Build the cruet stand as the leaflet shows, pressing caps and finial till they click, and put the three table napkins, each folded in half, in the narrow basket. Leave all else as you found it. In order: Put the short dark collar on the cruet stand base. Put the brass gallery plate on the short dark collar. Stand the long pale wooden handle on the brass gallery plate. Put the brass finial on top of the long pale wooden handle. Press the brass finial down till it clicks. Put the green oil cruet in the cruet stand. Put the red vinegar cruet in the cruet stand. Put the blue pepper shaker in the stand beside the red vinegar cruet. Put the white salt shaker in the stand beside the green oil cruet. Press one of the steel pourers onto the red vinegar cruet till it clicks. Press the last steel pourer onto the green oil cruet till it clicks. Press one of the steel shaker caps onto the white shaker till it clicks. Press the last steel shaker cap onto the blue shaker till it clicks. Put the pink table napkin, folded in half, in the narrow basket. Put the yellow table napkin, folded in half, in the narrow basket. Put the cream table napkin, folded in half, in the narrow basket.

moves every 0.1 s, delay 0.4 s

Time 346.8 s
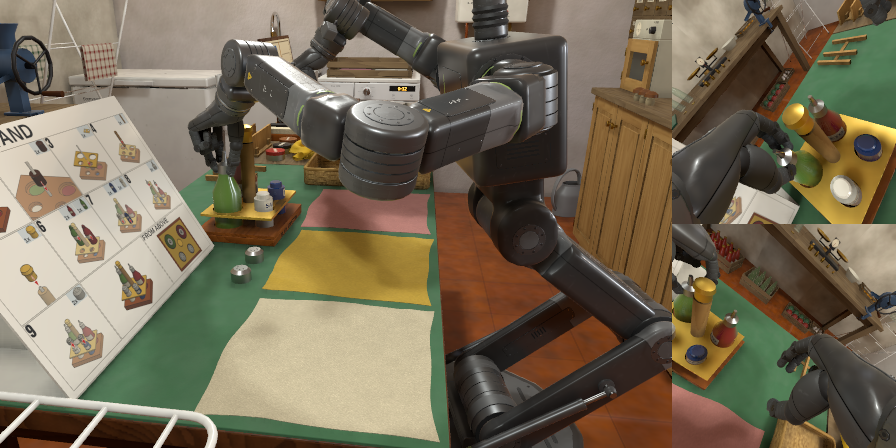C521 R478547536500600500401500514046t515516624i524577626m506577625r490540566l478539559e506492612 L449562487498600508574507433016t514469624i523437625m505438624r490457556l478458551e513535406

L502516500
L502518500
L499500500500500500500
L500500500499500498500
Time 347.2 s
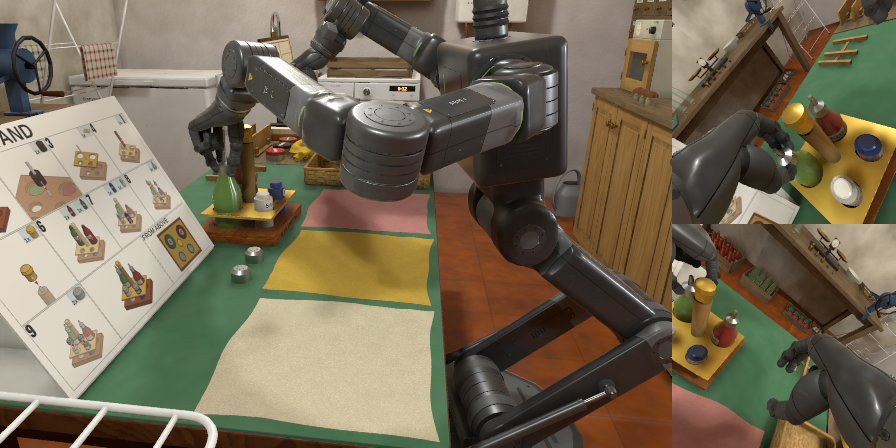C521 R478547536500600500401500514046t515516624i524577626m506577625r490540566l478539559e506492612 L449562487497600509574508433016t515469624i524438625m506438623r490457556l478458551e513536406

hold
hold
hold
hold
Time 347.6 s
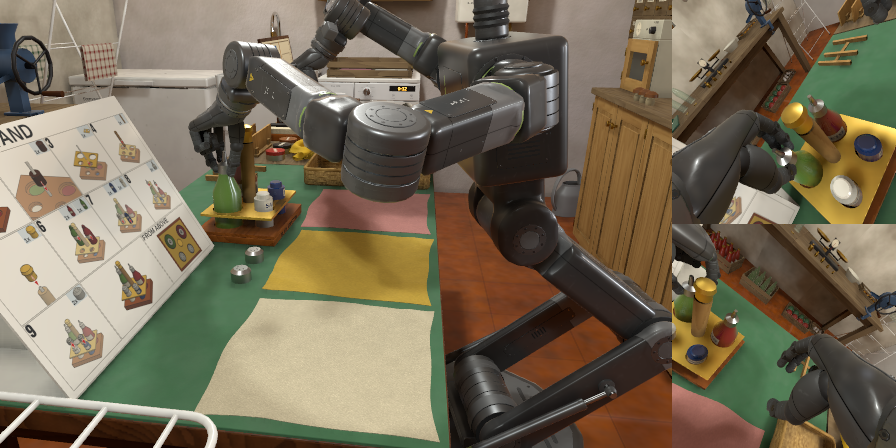C521 R478547536500600500401500514046t515516624i524577626m506577625r490540566l478539559e506492612 L449562487497600509574508433016t515468624i524438625m506438624r490457556l478458551e513536406

L502500500500500499500
L503498500
L502497500
L502496500
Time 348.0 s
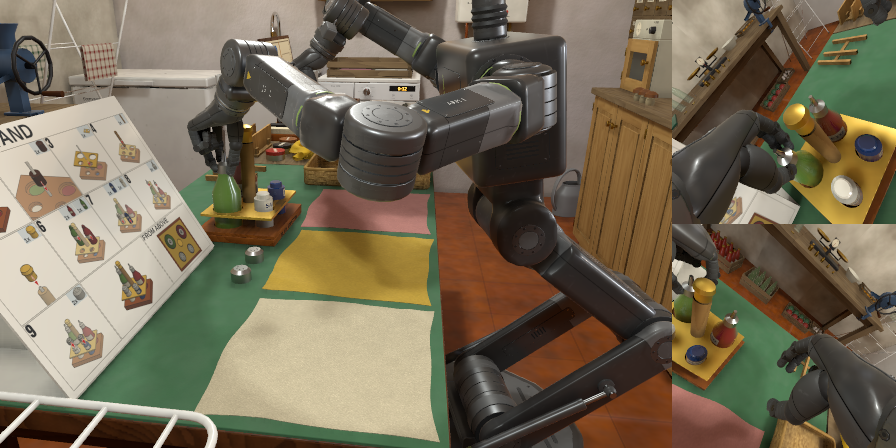C521 R478547536500600500401500514046t515516624i524577626m506577625r490540566l478539559e506492612 L449562487498600508574507433016t515469624i524438625m506438624r490457556l478458551e513536406

hold
Lt503474490m500511495
hold
hold
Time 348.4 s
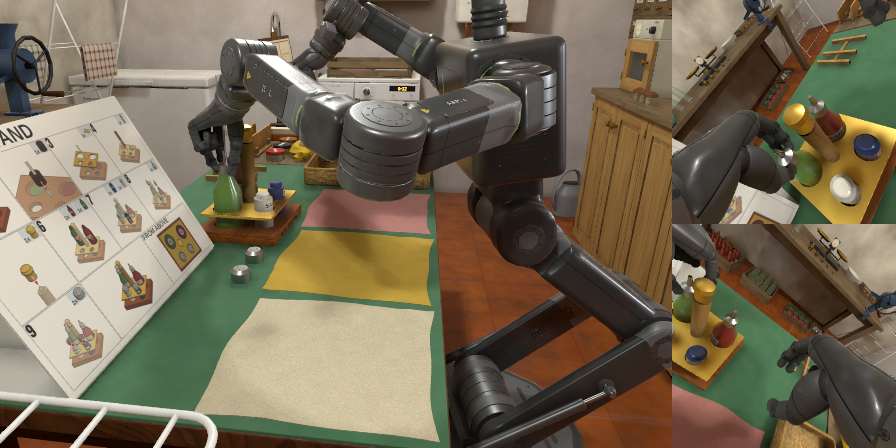C521 R478547536500600500401500514046t515516624i524577626m506577625r490540566l478539559e506492612 L449562487499600508574506433016t515469624i524437625m506438624r490457556l478458551e513535406

hold
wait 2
L501499501
L501500501
hold
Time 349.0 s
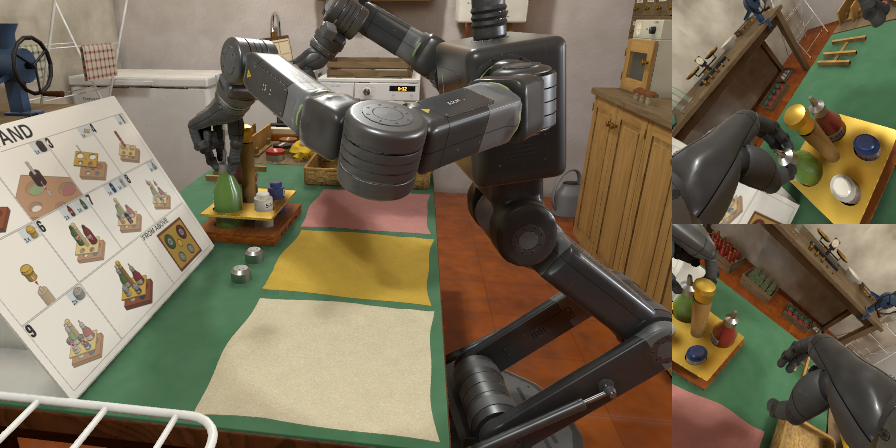C521 R478547536500600500401500514046t515516624i524577626m506577625r490540566l478539559e506492612 L449561487499600508574507433016t515469624i524437625m506438624r490457556l478458551e513535406

Lt502480493i498510497m500509496
Lt501493498i499503499m500503499
Lt500501500i500499500m500499500
Lt500501500i500499500
Lt500501500i500498500m500498500
Lt500502500i500498500m500498500
